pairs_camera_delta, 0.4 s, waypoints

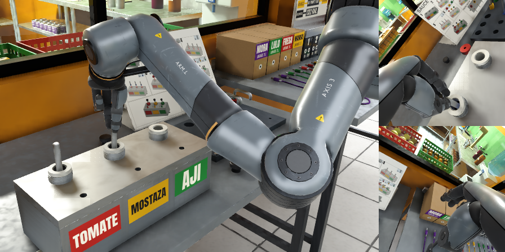R 345 -502 1257, -2 91 42, -49 -38 79, 96, tips 17 -13 122, 29 106 123, 6 107 125, -18 107 121. L -157 -6 803, -6 90 43, 29 43 -85, 2, tips 16 -36 123, 24 -53 125, 6 -55 124, -13 -42 57. Base. Camera 543, 3 -90 -43

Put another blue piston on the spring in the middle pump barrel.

R: position x=+0 y=+0 z=+0 rotation rx=+0.1 ry=-0.5 rz=-0.3 ring ring_x=+0 ring_y=+0 ring_z=+0 | L: position x=+1 y=-1 z=-1 rotation rx=-0.2 ry=+0.3 rz=-0.7 grip=+4 thumb thumb_x=+0 thumb_y=+3 thumb_z=+0 index index_x=+0 index_y=-3 index_z=+0 middle middle_x=+0 middle_y=-3 middle_z=+0 ring ring_x=+0 ring_y=+0 ring_z=+0 | base forward=+0 left=+0 turn_left=+0.0
